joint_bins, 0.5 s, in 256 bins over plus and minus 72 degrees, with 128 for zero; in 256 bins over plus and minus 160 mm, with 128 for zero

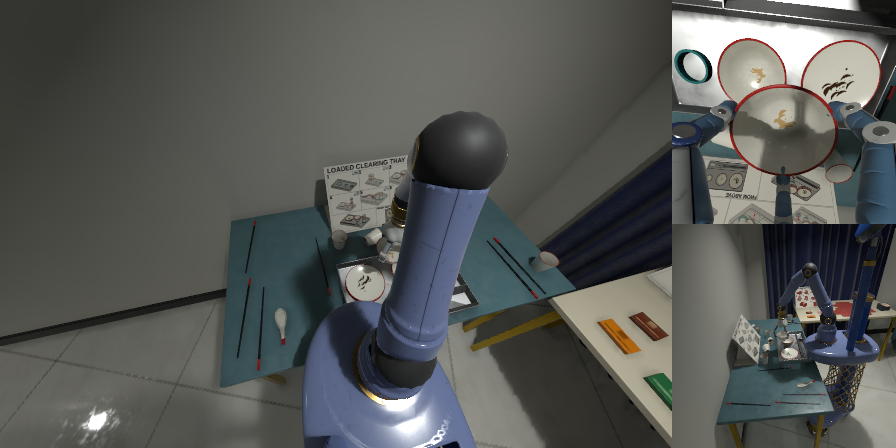R joints 18 19 -7 128 2 32 -92, 377 -151 943, -1 -3 -100, 40 91 -3, 103, tips 0 -63 147, 51 28 146, -50 28 147. Torso joints 582. Base. Camera 14 134 1600, 61 -14 -78, -23 -97 0

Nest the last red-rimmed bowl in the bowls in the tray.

144 133 126 131 129 119 110 158 128 128 128 128 128 128 128 128 128 128 128 128 128
